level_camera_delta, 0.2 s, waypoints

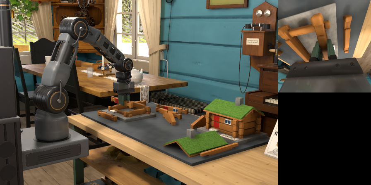R -74 393 1790, 1 100 -1, -84 0 -54, 17. Base. Camera 487, 0 19 98, 100 0 0

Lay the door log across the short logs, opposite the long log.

R494514508500496500483 B500500500
